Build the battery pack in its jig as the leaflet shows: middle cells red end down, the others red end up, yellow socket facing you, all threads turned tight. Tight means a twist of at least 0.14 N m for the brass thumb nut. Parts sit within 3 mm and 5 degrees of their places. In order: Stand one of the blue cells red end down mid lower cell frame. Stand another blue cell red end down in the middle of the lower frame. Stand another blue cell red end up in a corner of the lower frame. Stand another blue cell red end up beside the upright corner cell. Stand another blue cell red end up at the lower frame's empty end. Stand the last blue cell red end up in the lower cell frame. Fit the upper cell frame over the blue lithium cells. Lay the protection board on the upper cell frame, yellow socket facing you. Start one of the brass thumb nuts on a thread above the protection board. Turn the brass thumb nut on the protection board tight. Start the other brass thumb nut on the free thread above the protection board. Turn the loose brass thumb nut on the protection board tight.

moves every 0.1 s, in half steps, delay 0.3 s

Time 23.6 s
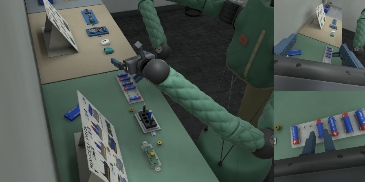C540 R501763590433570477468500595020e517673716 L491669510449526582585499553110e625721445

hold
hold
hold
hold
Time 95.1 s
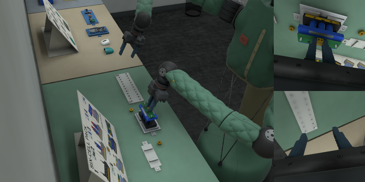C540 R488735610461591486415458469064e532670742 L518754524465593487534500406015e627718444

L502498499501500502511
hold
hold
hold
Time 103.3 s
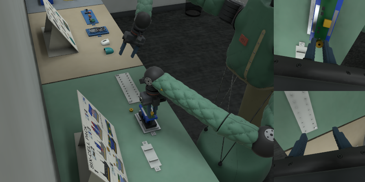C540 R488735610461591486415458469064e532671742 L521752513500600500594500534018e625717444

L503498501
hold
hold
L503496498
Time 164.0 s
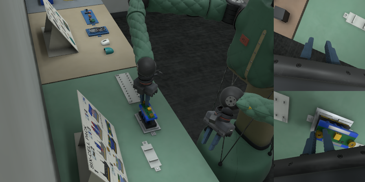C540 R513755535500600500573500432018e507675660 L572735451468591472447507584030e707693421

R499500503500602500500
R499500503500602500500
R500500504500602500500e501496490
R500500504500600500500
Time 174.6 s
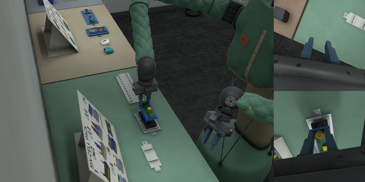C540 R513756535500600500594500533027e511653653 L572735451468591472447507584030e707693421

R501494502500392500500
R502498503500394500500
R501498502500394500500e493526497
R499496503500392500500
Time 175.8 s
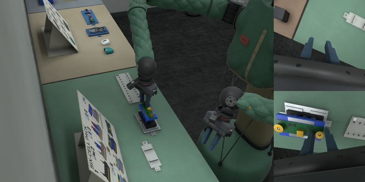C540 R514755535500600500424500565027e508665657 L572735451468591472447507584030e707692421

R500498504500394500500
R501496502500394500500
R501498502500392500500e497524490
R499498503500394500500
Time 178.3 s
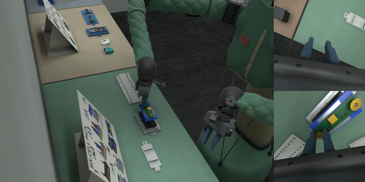C540 R513755535500600500470500405018e507671659 L572735451468591472447507584030e707692421

R500498504500608500500e502494487
R500498504500606500500
R502498503500606500500
R502498503500606500500e502492485
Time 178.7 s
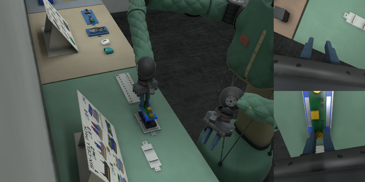C540 R513755535500600500409500458018e507669658 L572735451468591472447507584030e707693421

R502498503500608500500
R502498503500610500500
R502498503500610500500e503492482
R502498503500608500500
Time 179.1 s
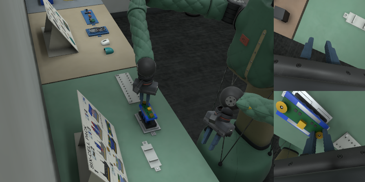C540 R513755535500600500407500537018e508666658 L572735451468591472447507584030e707693421

R502498503500598500500
R502498503500576500500e503494482
R501498502500558500500
R501498502500556500500
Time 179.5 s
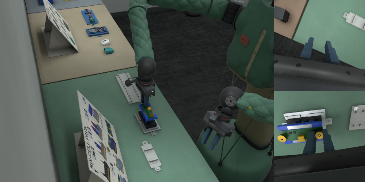C540 R513756535500600500464500593018e509662657 L572735451468591472447507584030e707693421

R501498502500554500500
R501498502500554500500
R501498502500556500500e502496485
R499498503500556500500
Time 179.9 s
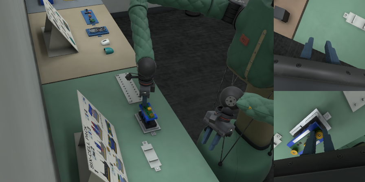C540 R513756535500600500515500599018e509659656 L572735451468591472447507584030e707693421

R499498503500542500500
R499498503500520500500
hold
R501498502
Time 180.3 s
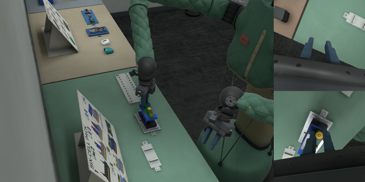C540 R513756535500600500554500584018e510657655 L572735451468591472447507584030e707693421

hold
R501498502498506501500
R501498502498516501500
R501498502500524500500
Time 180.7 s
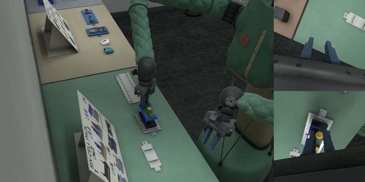C540 R513756535500600500561500580018e510657654 L572735451468591472447507584030e707693421

R501498502500526500500
R501498502500522500500
hold
R501498502500496500500
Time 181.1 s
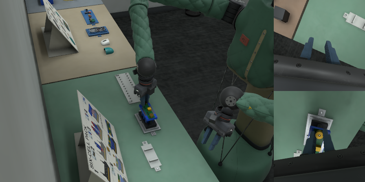C540 R513756535500600500570500572018e510656654 L572735451468591472447507584030e707693421

hold
hold
hold
hold
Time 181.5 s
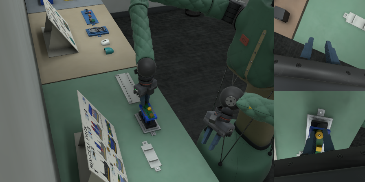C540 R513756535500600501573500569018e510656654 L572735451468591472447507584030e707693421

R502498503500500500512
hold
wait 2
R499496503
hold
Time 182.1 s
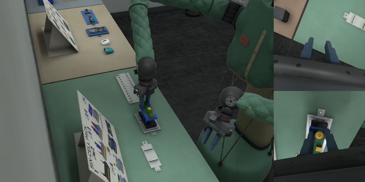C540 R514756535500600501573500569030e510656654 L572735451468591472447507584030e707693421

hold
R501494502498500501516
R501482502
R502464503
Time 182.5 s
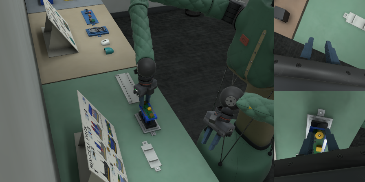C540 R513756535500600501573500569030e510656654 L572735451468591472447507584030e707693421

R507438507495500503500
R512414516489500509500
R527400533479500520500
R544404548471500529500e522438583
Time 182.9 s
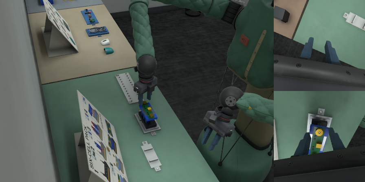C540 R514751535499600500573501569046e511654655 L572735451468591472447507584030e707693421

R547432551468500531500e521452581
R544462546470500528500
R528488527481500519500
R512498512489500509500
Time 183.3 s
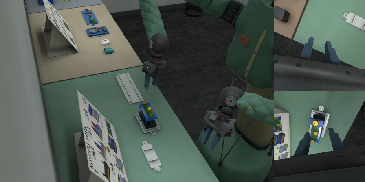C540 R519733541485598485571521567046e515642670 L572735451468591472447507584030e708693421

hold
R502498503
hold
hold
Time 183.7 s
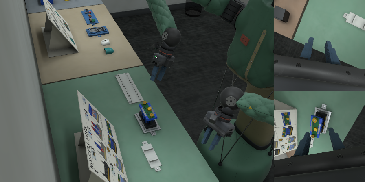C540 R526728547470591470566542562046e517638681 L572735451468591472447507584030e707693421

hold
hold
hold
hold
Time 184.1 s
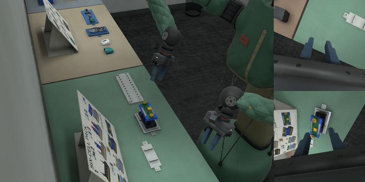C540 R526728547470591470566542562046e517638682 L572735451468591472447507584030e707693421

hold
hold
hold
hold
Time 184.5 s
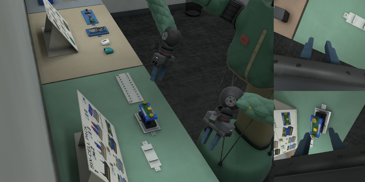C540 R526728547470591470566542562046e517638682 L572735451468591472447507584030e707693421

hold
hold
hold
hold
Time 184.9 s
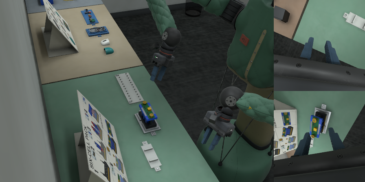C540 R526728547470591470566542562046e517638682 L572735451468591472447507584030e707693421

done
